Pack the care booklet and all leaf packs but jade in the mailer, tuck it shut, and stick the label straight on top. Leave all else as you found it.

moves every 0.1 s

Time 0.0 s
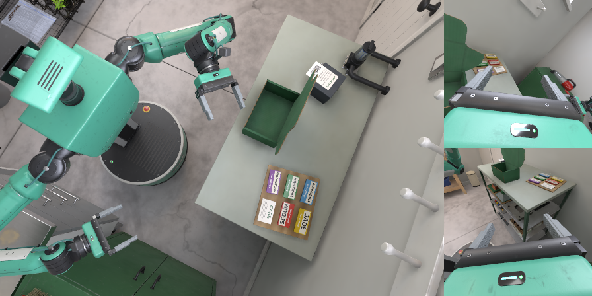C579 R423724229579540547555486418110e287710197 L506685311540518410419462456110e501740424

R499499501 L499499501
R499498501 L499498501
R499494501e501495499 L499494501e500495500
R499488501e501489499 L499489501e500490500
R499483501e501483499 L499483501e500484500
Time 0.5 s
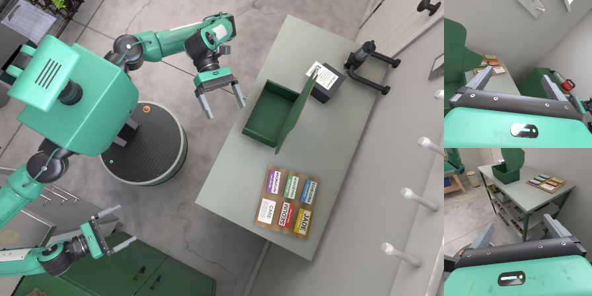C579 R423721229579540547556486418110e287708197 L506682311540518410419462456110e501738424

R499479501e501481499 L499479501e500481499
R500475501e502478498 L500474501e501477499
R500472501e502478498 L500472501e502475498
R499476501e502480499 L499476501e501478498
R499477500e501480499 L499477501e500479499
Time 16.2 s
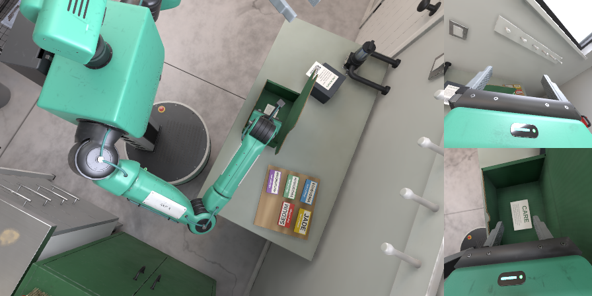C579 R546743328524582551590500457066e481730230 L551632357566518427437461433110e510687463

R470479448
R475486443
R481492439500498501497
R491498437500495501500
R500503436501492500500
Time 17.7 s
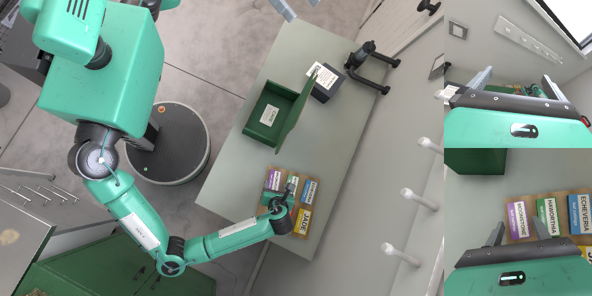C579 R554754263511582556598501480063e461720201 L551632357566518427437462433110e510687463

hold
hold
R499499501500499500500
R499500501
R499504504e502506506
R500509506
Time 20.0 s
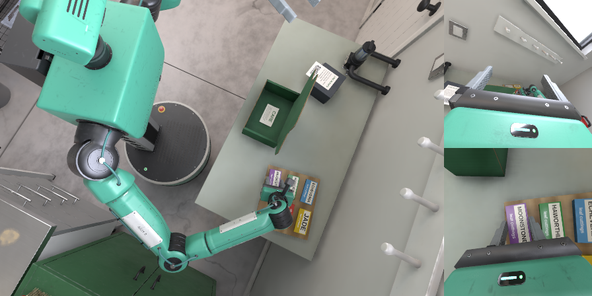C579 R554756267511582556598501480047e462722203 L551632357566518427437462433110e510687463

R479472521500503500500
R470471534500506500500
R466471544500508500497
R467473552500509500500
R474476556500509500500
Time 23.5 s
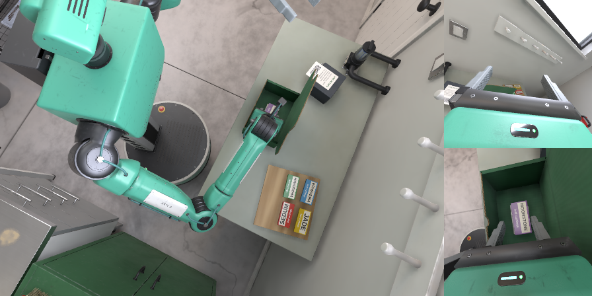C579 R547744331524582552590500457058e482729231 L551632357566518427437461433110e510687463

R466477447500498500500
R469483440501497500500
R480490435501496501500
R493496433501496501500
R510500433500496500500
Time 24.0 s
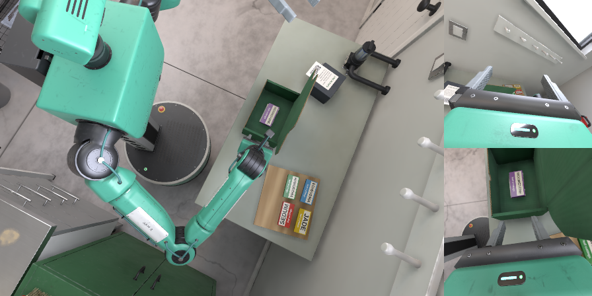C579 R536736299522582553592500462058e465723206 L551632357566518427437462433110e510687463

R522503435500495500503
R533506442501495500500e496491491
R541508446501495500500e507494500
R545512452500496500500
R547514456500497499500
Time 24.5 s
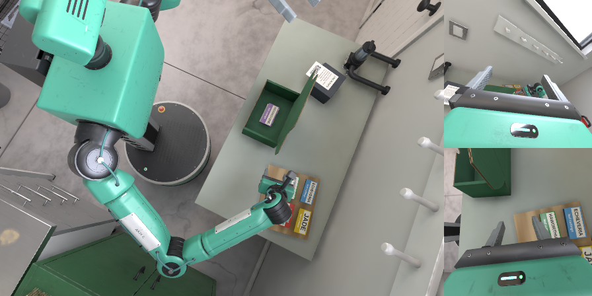C579 R555740269517581556595501470061e464718201 L551632357566518427437462433110e510687463

R543521465500497500500
R536525474499498500500
R524526487499499499500
R512523497
R504514501
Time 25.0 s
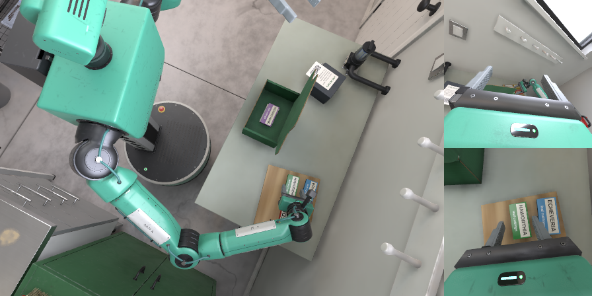C579 R571753258515581557596501473061e472718208 L551632357566518427437462433110e510687463

hold
hold
hold
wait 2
R499499501
hold
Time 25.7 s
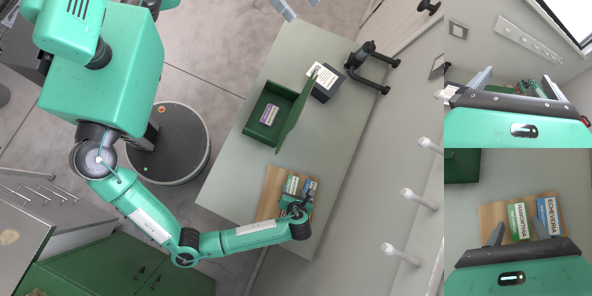C579 R571754259515581556596500473061e472718208 L551632357566518427437462433110e510687463

hold
hold
R499504503
R500509506
R501512507
R501510506500500500497
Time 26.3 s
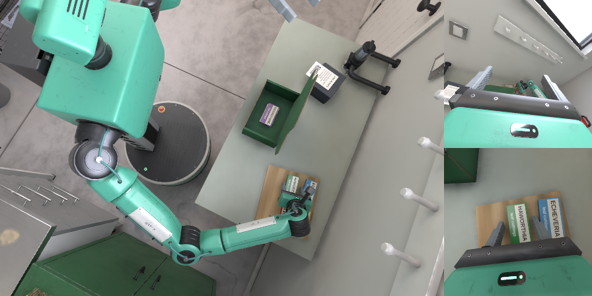C579 R572758261515581556596500473060e473719210 L551632357566518427437462433110e510687463

R500505504
R499501502500499500497
hold
R499499500500500500497
hold
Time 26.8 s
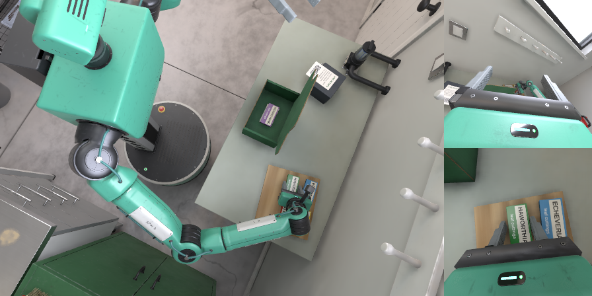C579 R572759262515581556596501474052e473720211 L551632357566518427437462433110e510687463

R499499500500500500497
hold
R499498500500500500497
hold
R499499500500500500497
hold
R498498500500500500497
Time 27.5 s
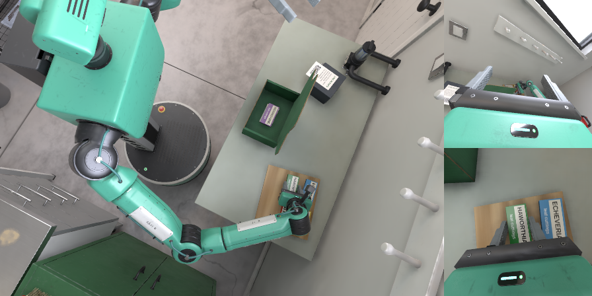C579 R572759262515581556596501474047e474720211 L551632357566518427437462433110e510687463

R498490500500500500497
R495482502500501499497
R484477508500502499500
R471477515500502500500
R457478523500503500497
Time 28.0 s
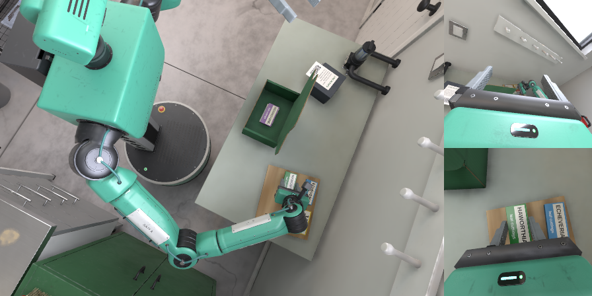C579 R566751265516581556596500472047e469719206 L551632357566518427437462433110e510687463

R447479530501505500500e470507484
R444480537501506501500e472508488
R449480542500506501500e482506493
R458479549500505500500e496506501
R468480554500505500500
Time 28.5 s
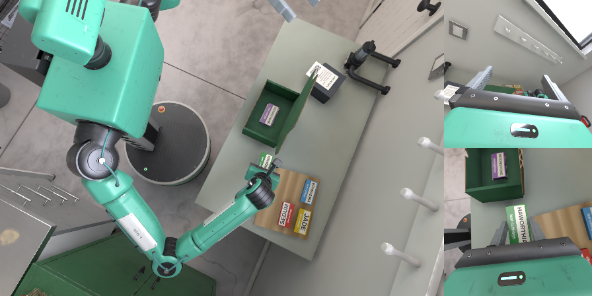C579 R540740284522581554592500462047e458722200 L551632357566518427437462433110e510687463

R483484560500504501500
R498488562500503500500
R512493564501502500500
R522499563
R529504559500500500500
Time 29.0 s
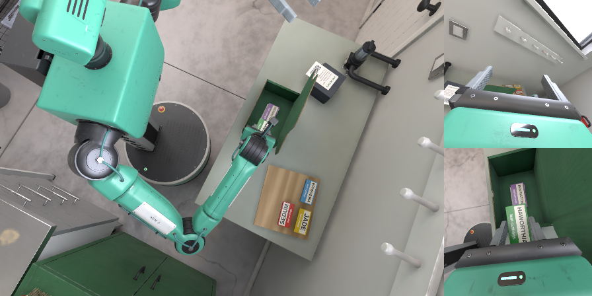C579 R540735316524581553590501457047e476726219 L551632357566518427437462433110e510687463

R530508552
R524510539
R515509525
R507505511
R502501503
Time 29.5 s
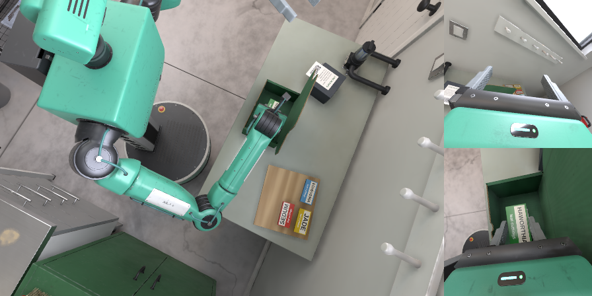C579 R551739335524581553590501457047e487726235 L551632357566518427437461433110e510687463

hold
hold
hold
hold
R499499498
hold
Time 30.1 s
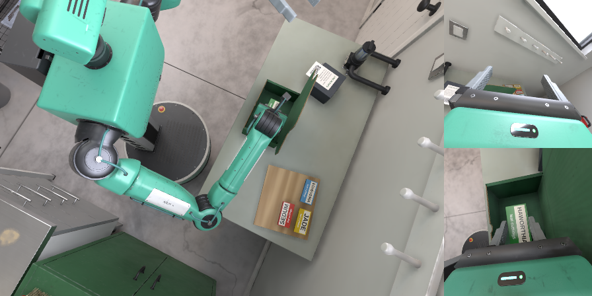C579 R551740335524581553590501457047e487726235 L551632357566518427437461433110e510687463

R498499498
hold
R499499499
hold
R499504500
R500515501
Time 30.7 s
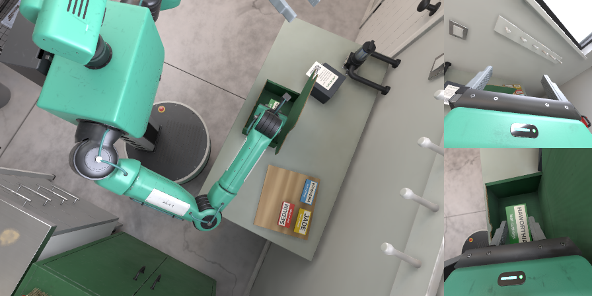C579 R551740335524581553590501457047e487727235 L551632357566518427437462433110e510687463

R501526503
R502532504e491515508
R501530503
R500522501
R499512499500500499511
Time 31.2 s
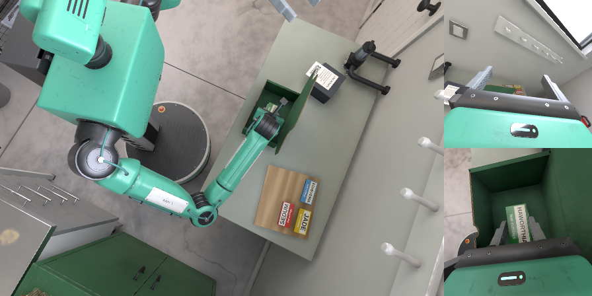C579 R552755337524581553590501457047e483733237 L551632357566518427437461433110e510687463

R499504499
hold
hold
R499494499
R498484499
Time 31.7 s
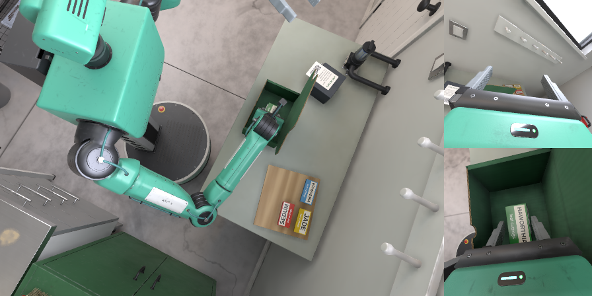C579 R552754337525581553590500457058e482733237 L551632357566518427437462433110e510687463

R495475495
R489469489
R480468477500499500500
R470471464500498500500
R467479451501498500500
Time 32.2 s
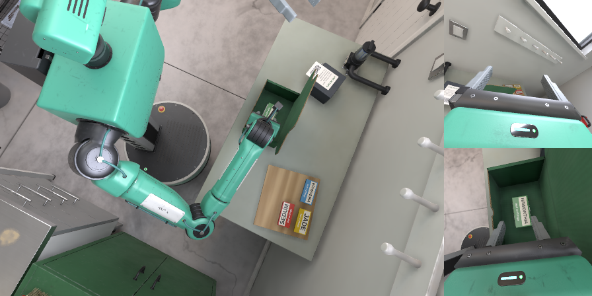C579 R543740325524581553591500458058e481728228 L551632357566518427437461433110e510687463

R467487442501497501500
R476495438501497501500
R488501436501497500500e460492459
R504506437e468492470
R519509439500497500500
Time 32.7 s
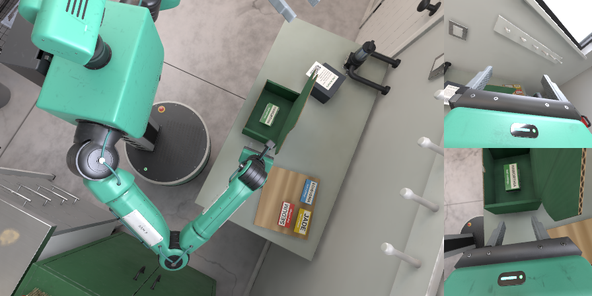C579 R538739293522580555593500463058e462724204 L551632357566518427437462433110e510687463

R533509443500497500503
R542508448501498500500
R549507453500499500500
R552506458500499500500
R554504460500499499500
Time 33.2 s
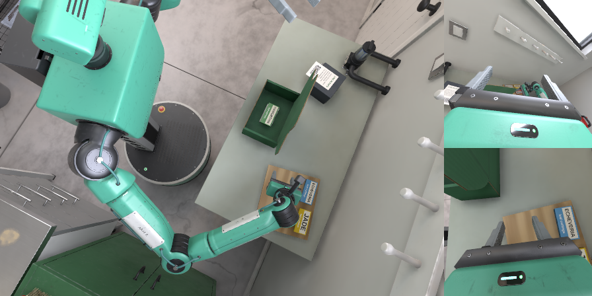C579 R563744268519580557594501466061e466719203 L551632357566518427437462433110e510687463

R555504461
R553507466
R548512473
R536517483
R522519493
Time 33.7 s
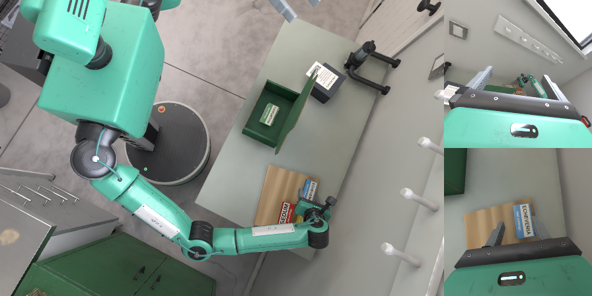C579 R587751254519580557594501467061e483712214 L551632357566518427437462433110e510687463

R509515499
R502507501
hold
R499500500
hold
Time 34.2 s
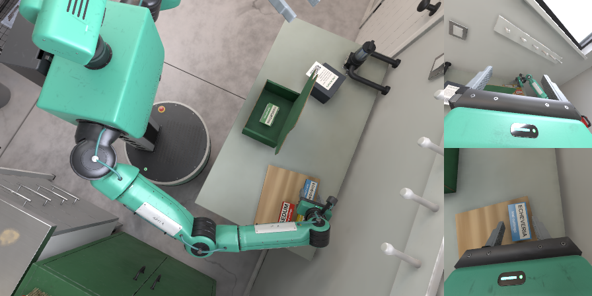C579 R589754254520580557594501467061e485712217 L551632357566518427437462433110e510687463

R500502501
R501507504
R502512506
R502513507
R502510505500500500497
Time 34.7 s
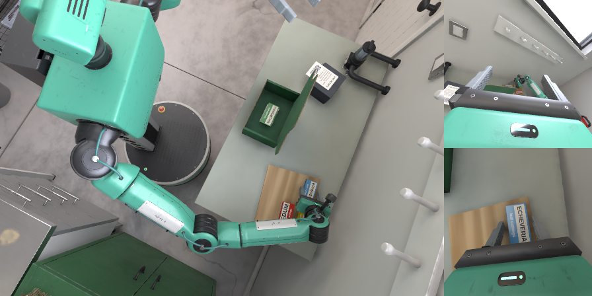C579 R590759257520580557594501467061e486713220 L551632357566518427437462433110e510687463

hold
R499500500499500500497
hold
R498498500500500500497
hold
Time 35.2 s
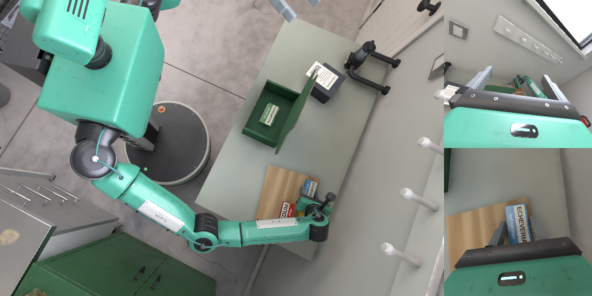C579 R590760257519580556594501467052e486714220 L551632357566518427437462433110e510687463

R499499500500500500497
hold
R499499500500500500497
hold
R498499500500500500497
hold
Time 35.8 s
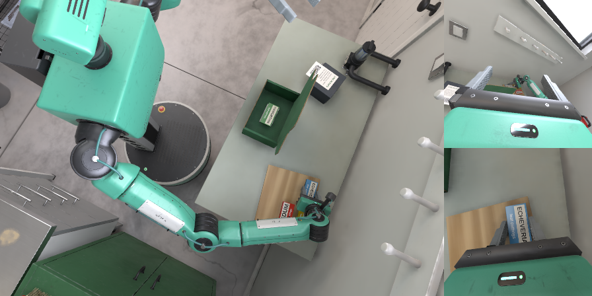C579 R590760257519580556594501467047e487713220 L551632357566518427437462433110e510687463

R498495500500500499497
R498488500500500499497
R491482503500500500497
R480481508
R466484514500501500497e475512481
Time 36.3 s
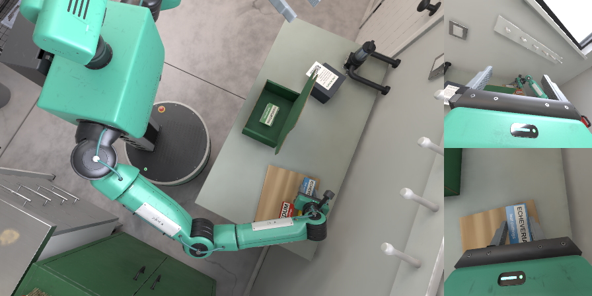C579 R585753259520581556594500466047e483714216 L551632357566518427437461433110e510687463

R453486519501502500500
R445487524501502500500
R442488526
R442487529500501501500
R444486531501502501500
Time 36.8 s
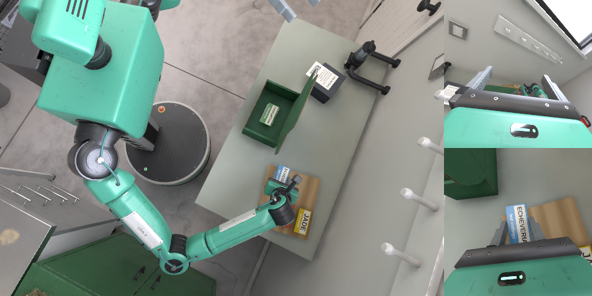C579 R556746271522581555593500463047e464720203 L551632357566518427437462433110e510687463

R448484535501502500500
R453482540501502500500e487507497
R461481547500502501500
R472482552500502501500
R485484555
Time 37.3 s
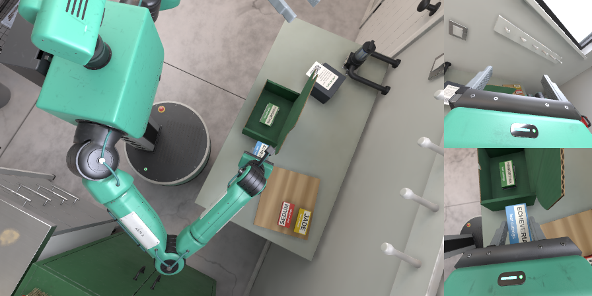C579 R536737294524580554591500459047e459723201 L551632357566518427437462433110e510687463

R498488557500501500500
R511494558500501500500
R521499558
R526502555
R528506550
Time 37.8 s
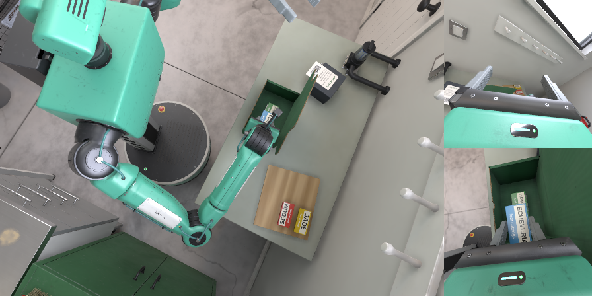C579 R544736324524581554591501458047e479726222 L551632357566518427437462433110e510687463

R524508540
R518508528
R510506516500501499500
hold
hold
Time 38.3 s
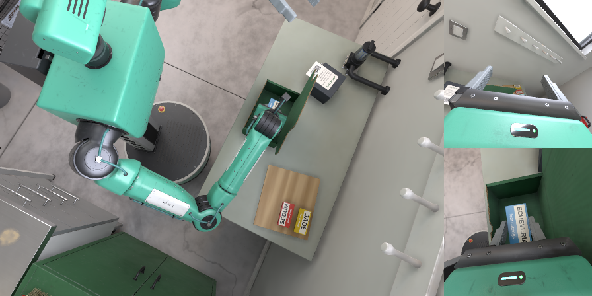C579 R551739335525581554590501457047e486726235 L551632357566518427437462433110e510687463

hold
hold
R501508501
R502518503
R502526504
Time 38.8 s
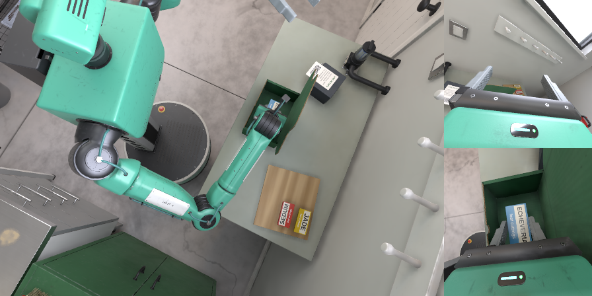C579 R552744336525580554590501457047e486728235 L551632357566518427437461433110e510687463

R502527503
R501522502
R499515500500501500511
hold
R499502499
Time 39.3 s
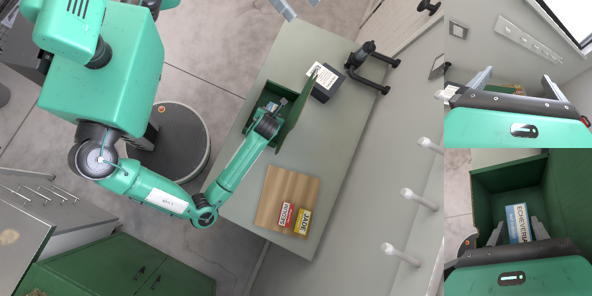C579 R552753337525581554590501456058e483731236 L551632357566518427437462433110e510687463

R499499499
R499498499
R499490499
R498481498e503497501
R494473494e503494496
R488471488
